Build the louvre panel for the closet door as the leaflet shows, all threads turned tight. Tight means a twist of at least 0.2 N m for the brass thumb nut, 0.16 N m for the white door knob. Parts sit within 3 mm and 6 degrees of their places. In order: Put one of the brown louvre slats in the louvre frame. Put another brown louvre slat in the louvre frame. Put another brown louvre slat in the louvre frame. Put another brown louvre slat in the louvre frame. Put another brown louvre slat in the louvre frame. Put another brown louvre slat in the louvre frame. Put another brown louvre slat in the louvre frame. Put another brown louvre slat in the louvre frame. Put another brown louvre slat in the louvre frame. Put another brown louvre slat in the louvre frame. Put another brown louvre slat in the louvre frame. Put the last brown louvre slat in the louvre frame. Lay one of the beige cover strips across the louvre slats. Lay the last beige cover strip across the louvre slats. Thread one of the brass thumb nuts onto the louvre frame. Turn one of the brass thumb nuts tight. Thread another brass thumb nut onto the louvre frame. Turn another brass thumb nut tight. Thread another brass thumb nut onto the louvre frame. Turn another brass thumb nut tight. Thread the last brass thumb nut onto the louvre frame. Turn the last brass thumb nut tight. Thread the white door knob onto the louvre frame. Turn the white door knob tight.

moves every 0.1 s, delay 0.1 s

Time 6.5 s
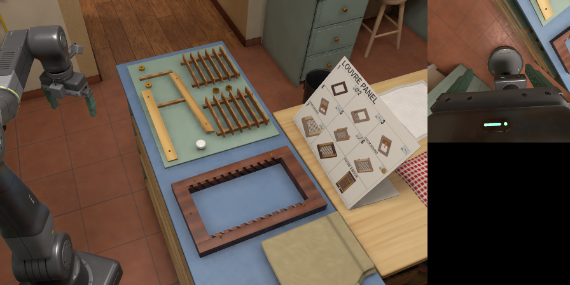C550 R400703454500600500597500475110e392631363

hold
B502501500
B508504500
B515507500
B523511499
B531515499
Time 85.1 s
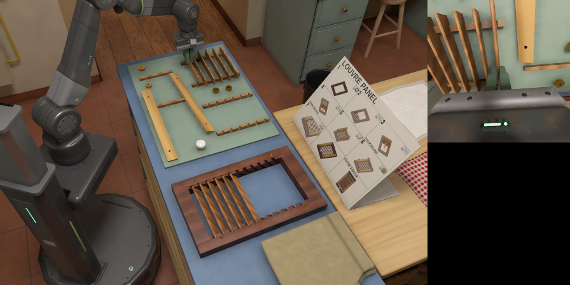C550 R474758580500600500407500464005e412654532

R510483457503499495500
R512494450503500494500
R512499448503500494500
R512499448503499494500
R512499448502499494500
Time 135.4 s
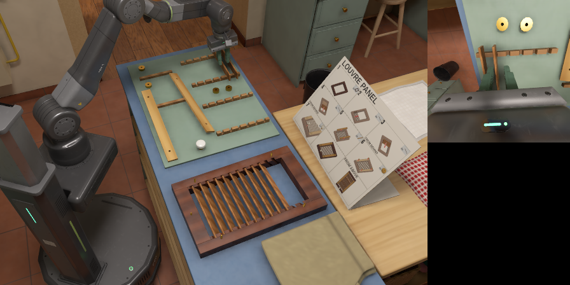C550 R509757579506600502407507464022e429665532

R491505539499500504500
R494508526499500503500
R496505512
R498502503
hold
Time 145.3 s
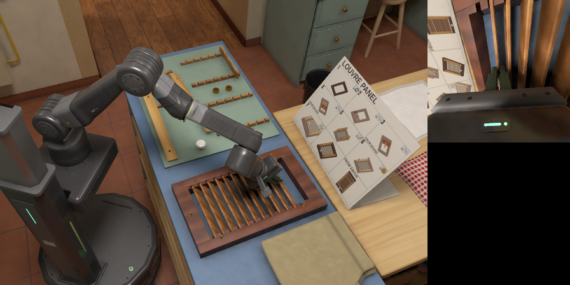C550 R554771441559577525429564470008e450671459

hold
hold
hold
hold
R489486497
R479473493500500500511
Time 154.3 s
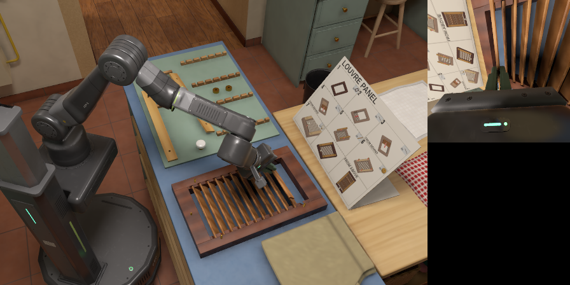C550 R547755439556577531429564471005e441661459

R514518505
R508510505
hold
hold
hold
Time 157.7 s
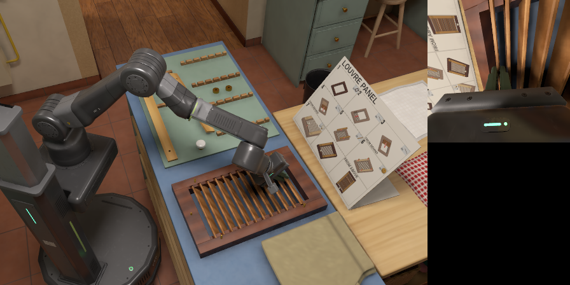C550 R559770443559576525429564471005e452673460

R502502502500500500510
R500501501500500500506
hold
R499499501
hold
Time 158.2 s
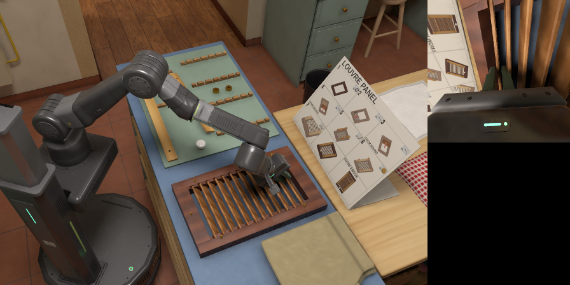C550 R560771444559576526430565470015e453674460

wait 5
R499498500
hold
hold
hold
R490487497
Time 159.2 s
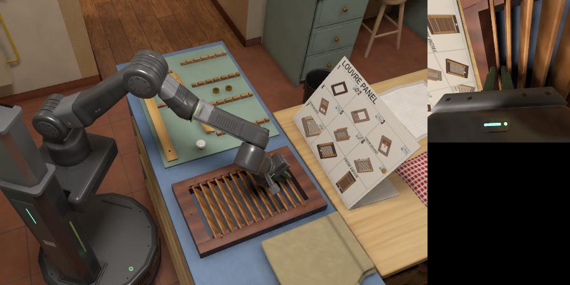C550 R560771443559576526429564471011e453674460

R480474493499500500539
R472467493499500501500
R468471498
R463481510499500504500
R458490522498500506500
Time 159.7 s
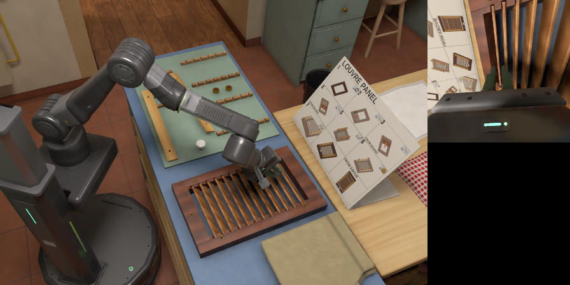C550 R549759441559577525429564470021e443663461

R457497530497500507500
R457500533497500508500
R457501534497500508500
R457501534497500508500
R457502533498500508500
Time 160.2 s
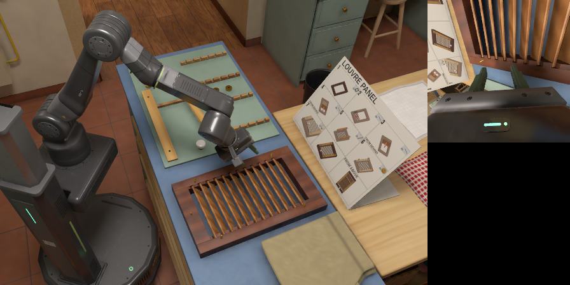C550 R527757456549585521421553468050e429650471

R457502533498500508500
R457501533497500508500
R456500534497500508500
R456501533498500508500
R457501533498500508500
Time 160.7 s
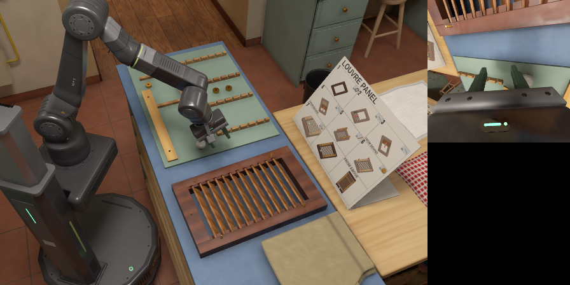C550 R503758474536592516415539466050e415641481

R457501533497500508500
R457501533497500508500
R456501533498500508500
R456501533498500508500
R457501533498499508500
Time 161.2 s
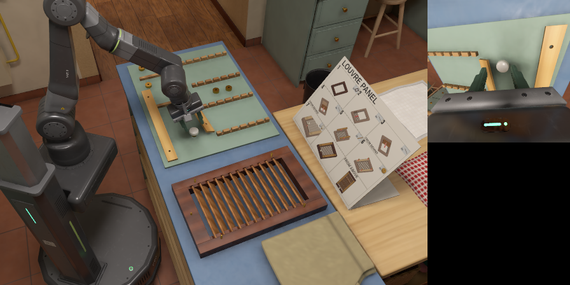C550 R480759492522597512410525464050e402636488

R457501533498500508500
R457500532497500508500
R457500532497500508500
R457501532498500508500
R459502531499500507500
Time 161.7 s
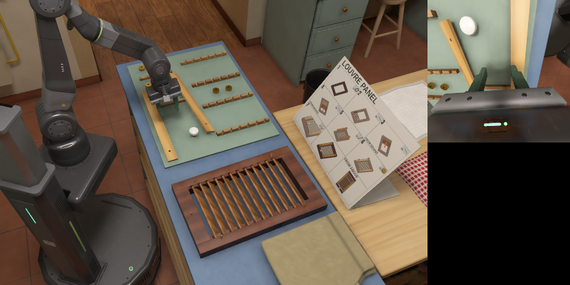C550 R457759510508600506407509463050e390633493

R468506524499500506500
R479509516499500504500
R490507509
R496503503501500501500
R499500500
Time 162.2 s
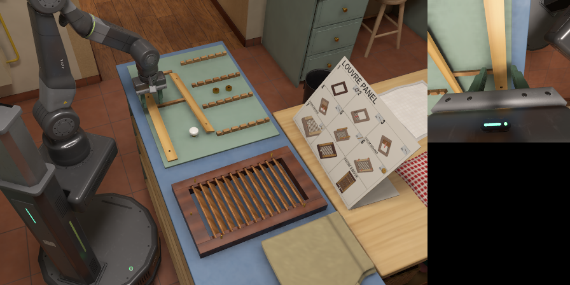C550 R443762521499600503407501463050e387633496

hold
hold
hold
R500500500
hold
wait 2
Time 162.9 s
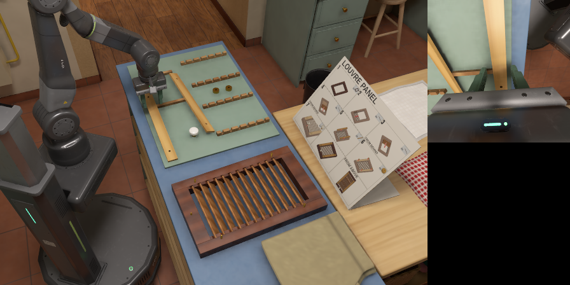C550 R443762521499600504407500463050e387633496

R500510497
R501519495
R501521496
R499518498
R499510499
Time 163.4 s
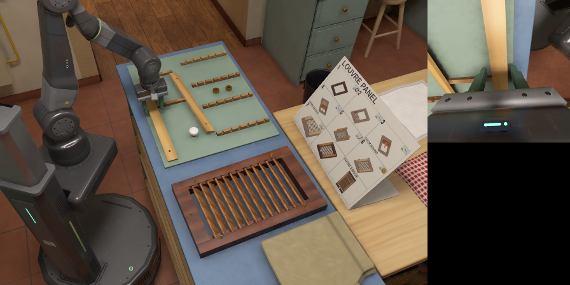C550 R443770520498600504407500463050e393635499

hold
R499500500500500500500
R499500500500500501460
R499499500500500500460
R500499500500500500460
hold
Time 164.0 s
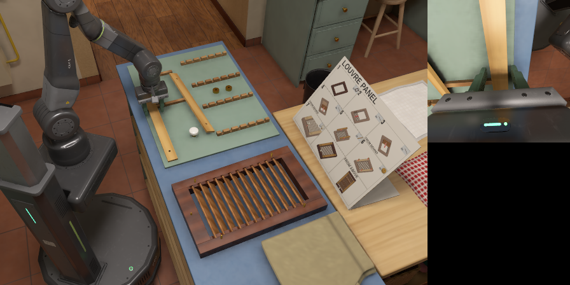C550 R443772519498600504407500463050e395636501

R499500500500500500460
hold
hold
hold
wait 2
R499481500
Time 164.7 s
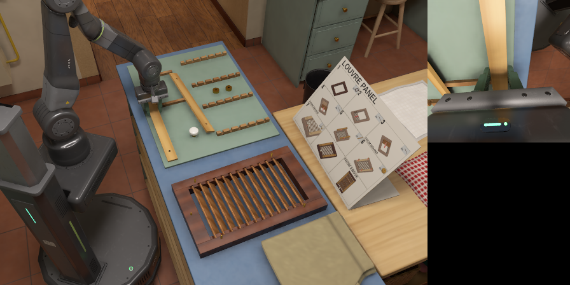C550 R443772519498600504407500463035e395636501

R500462499
R504453492500497500500
R510457483499494500500
R519473470499489500500
R527490459500485500500
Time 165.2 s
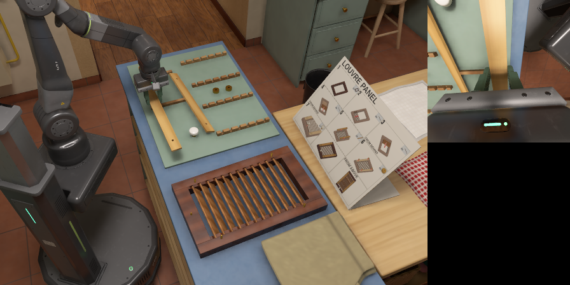C550 R446752514498600504410500457035e383632491

R531499454500483500500
R531500454499483500500
R530500454499483499500
R530501453499483499500
R530501453499483500500
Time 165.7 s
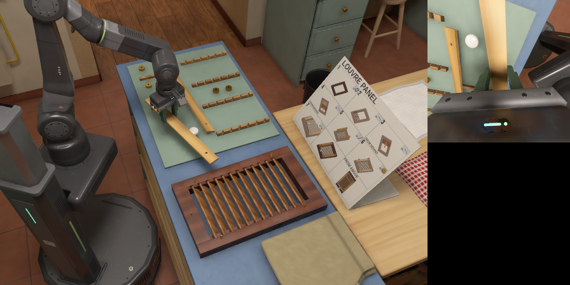C550 R463751490497600504427500431035e391633488

R530500453499482500500
R530500454499482499500
R530500454499483499500
R530500454499483500500
R530501454500483500500
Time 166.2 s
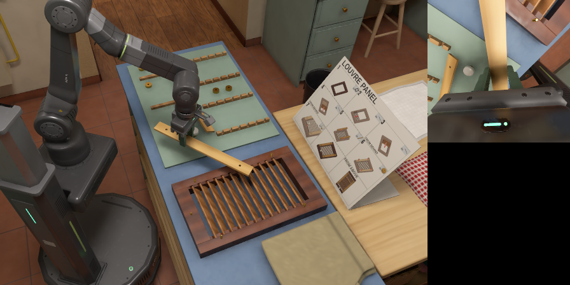C550 R477751467496600502450500413035e406638482

R530500454500483499500
R530500454499483499500
R530499454499483499500
R530499454499483500500
R529499455500483500500
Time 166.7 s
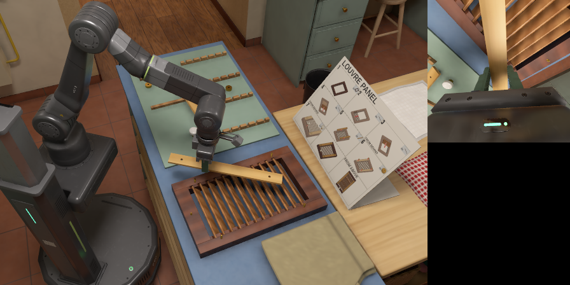C550 R496751439495600501484500401035e423646471

R530500455500483499500
R530500455499483499500
R530499455499483499500
R529499455500483499500
R529500455500483499500
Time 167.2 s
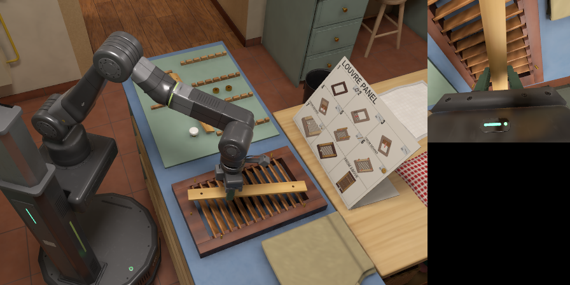C550 R512751414496600500516500401035e438659459

R527505459499484499500
R523511465499487500500
R515518478499492500500
R506521491500496499500
R501513500
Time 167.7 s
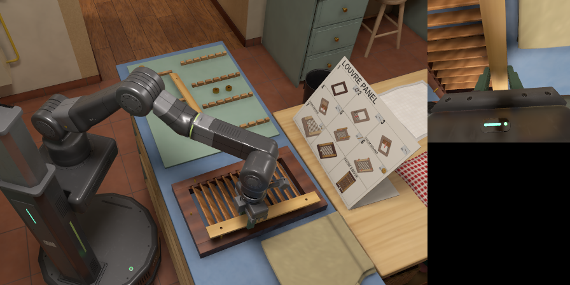C550 R524758395496600498539500408035e451677447

R499504502
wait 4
R499499502
hold
R499498502
hold
hold
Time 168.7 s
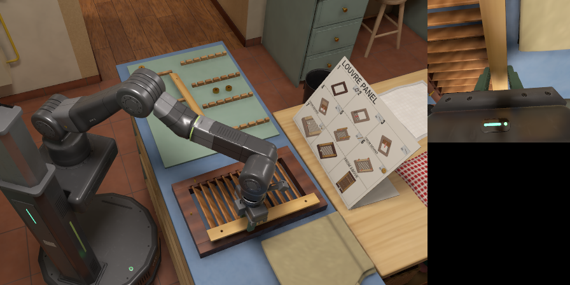C550 R524760395496600498539500408035e451678446

hold
R499501501
R500503501499500501500
R500504501
R500504502500500500500
R499504501
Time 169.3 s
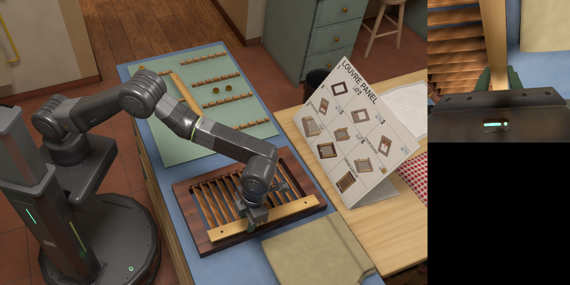C550 R524761395495600498539500408035e452679446

R499505501
R499505501500500499500
R499505501501500498500
R499504501501500498500
R499504501501500498500
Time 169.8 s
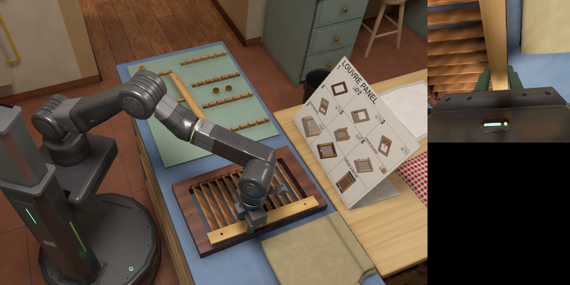C550 R524765395497600499539500408035e452679446

R499504501500500498500
R499504501500500498500
R499505501
R499504501
hold
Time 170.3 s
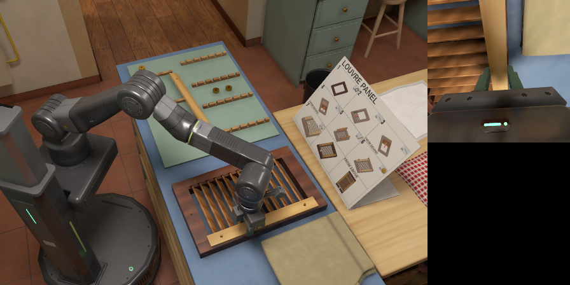C550 R524768395500600500539500408035e451679445

hold
hold
R500499501500500500510
R500499501500500500509
hold
hold
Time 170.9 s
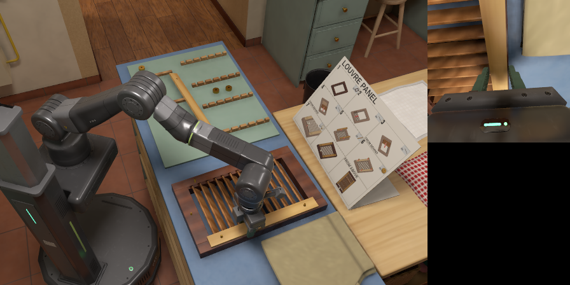C550 R524768395500600500539500408041e452679445

hold
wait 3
R499483502
R498467504500501500504
R494463514500504500500
R490472527500507500500
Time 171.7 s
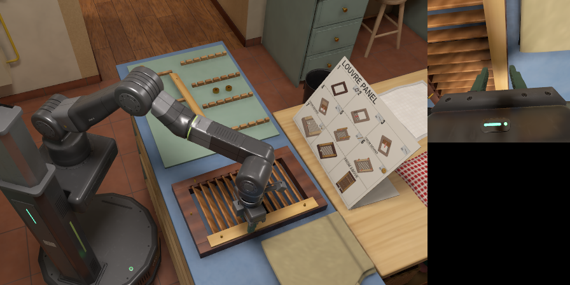C550 R524761396500600500539500408044e450677446

R486484540500511500500
R483496549500513500500
R482502552500514500500
R481503552500514500500
R481502551500514500500
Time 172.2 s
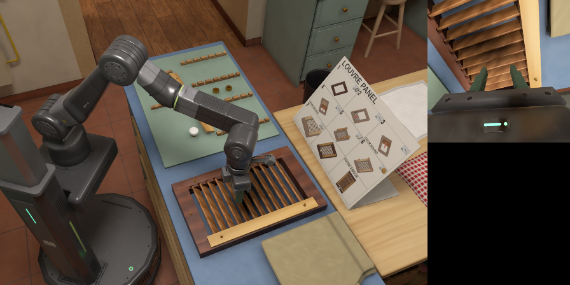C550 R516754420500600500516500401048e441661459

R482502551500514500500
R482502551500514500500
R481503551500514501500
R481502551501514500500
R482502551501514500500
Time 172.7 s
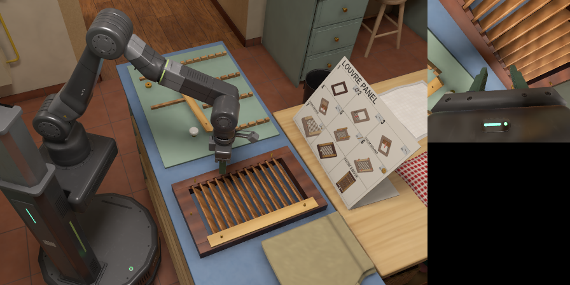C550 R506756447499600499490499401048e431651473

R482502551500514500500
R482503551500515500500
R481502550501515500500
R481502550501514500500
R482503551500514500500
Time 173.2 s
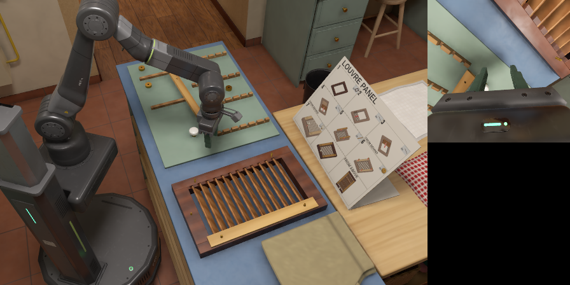C550 R498757472500600500466500406048e423645485

R482502551500514500500
R481502550501514500500
R481502550501514500500
R481503550500514500500
R482503550500514500500
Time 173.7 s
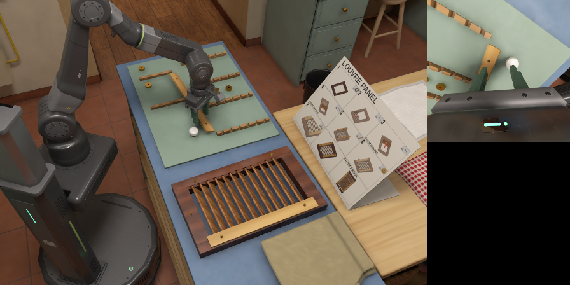C550 R488759500500600500442500418048e416642495

R482502550501514500500
R482502550501515500500
R481502550501515500500
R481503550500514500500
R482503550500514500500
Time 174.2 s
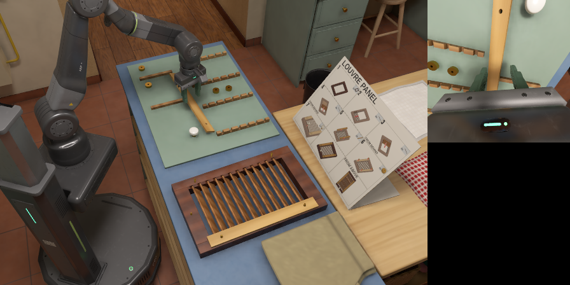C550 R478761530500600500421500439048e411642506

R483504547501513500500
R486507536501510500500
R490510524501507500500
R495507511
R498502503
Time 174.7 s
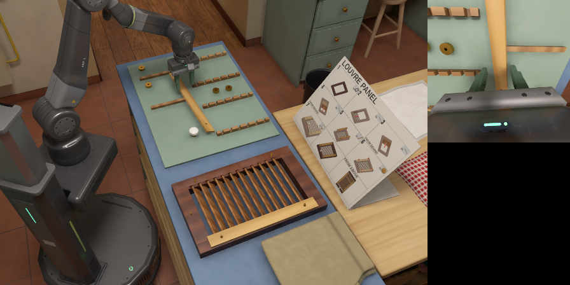C550 R471765550500600500411500455048e409645517

hold
R499499499500500500500
R499500499
R499508498
R499517497
R499520498
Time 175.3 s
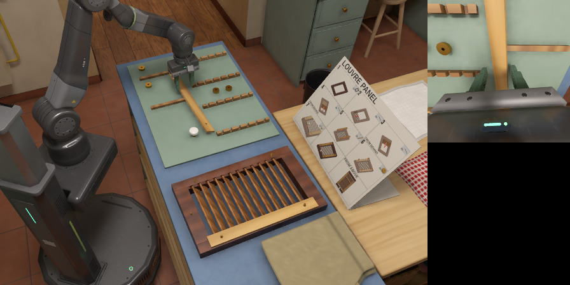C550 R471768550500600500411500455048e410646518

R499517499
R501509500
R503502501
R504499502
R504499502
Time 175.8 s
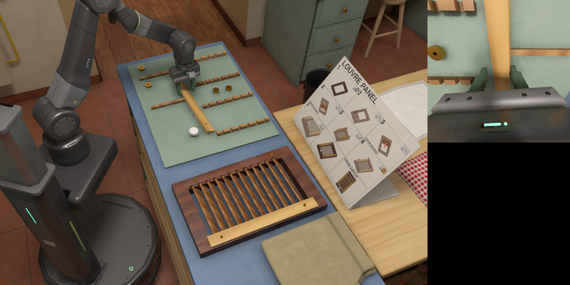C550 R472774550500600500411500455048e414649521

R505499502
R504499502
R500499500
R496499498
hold
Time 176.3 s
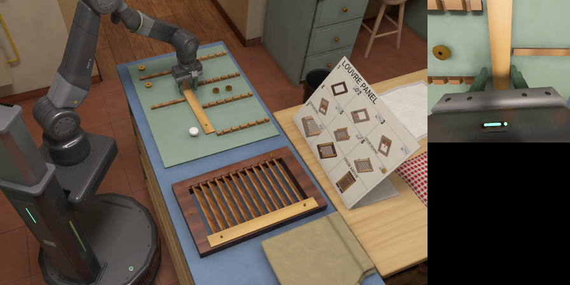C550 R474774551500600500411500455048e415650522

hold
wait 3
R498499498
hold
hold
hold
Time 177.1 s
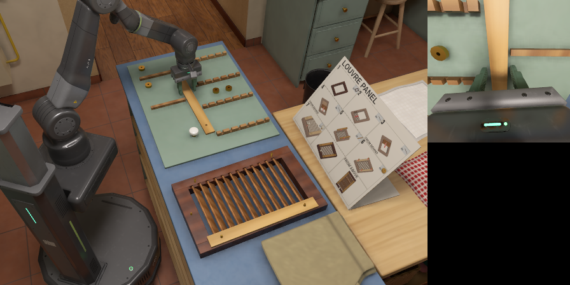C550 R473774550500600500411500455048e415649521

R499500499500502500500
R498500499500504500500
R498500499500504500500
R499500500500503499500
R499500500500502499500
hold
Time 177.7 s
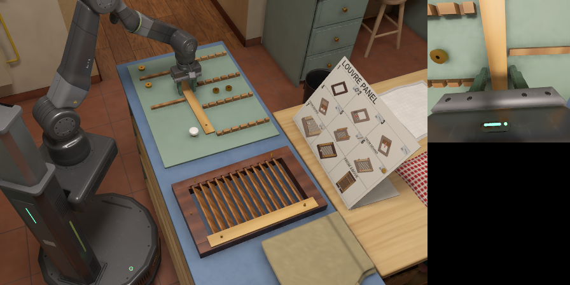C550 R473774550500600500408500460048e415649521

hold
R499499499500500500460
R499499499500500500460
R499499499500500500460
hold
R499500499500500500464
hold
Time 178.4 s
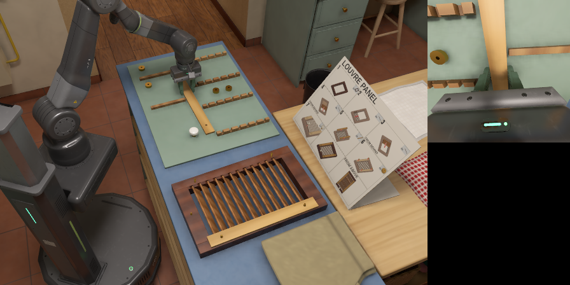C550 R473774550500600500408500461035e415649521

hold
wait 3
R499481500
R499463499
R500453493501497500500
R502456484500494500500
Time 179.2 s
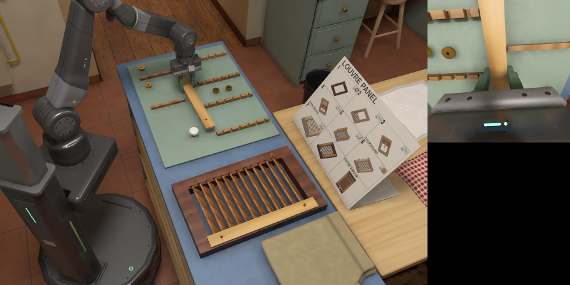C550 R473764550500600500408500460035e411646518

R507470472500489500500
R510487463500484501500
R512497457500482501500
R512498457500482500500
R511498457500482500500
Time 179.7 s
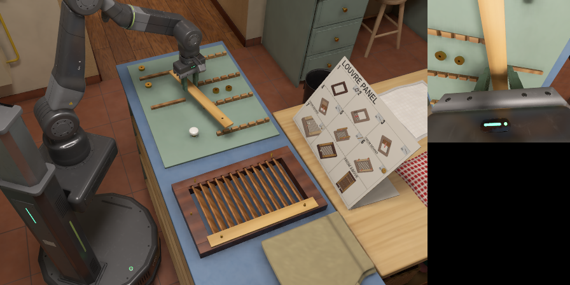C550 R478754532499600501422500438035e407641507

R511498457499481500500
R511498457499481500500
R511498457500482500500
R511498457500482500500
R512498457500482500500
